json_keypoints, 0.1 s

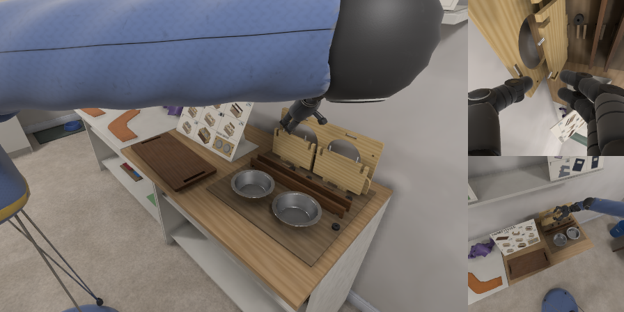R 919 -473 241, 56 37 -74, -81 41 -41, 40, tips 0 -32 177, 15 30 178, -15 30 178. Base. Camera 55 -794 685, 68 48 -56, 57 -82 0
{"arm": {"points": [852.0, -516.8, 330.1, 943.5, -485.1, 253.2, 895.0, -460.6, 228.7], "thumb": [0.0, -31.8, 176.6], "index": [15.2, 30.3, 178.0], "middle": [-15.2, 30.3, 178.0]}, "base": [0.0, 0.0, 0.000]}

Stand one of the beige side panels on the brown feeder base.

{"arm": {"points": [890.2, -519.8, 314.6, 982.3, -489.2, 237.8, 933.4, -463.8, 213.0], "thumb": [0.0, -32.4, 176.8], "index": [15.2, 30.6, 178.0], "middle": [-15.2, 30.6, 178.0]}, "base": [-0.2, 0.2, 0.000]}
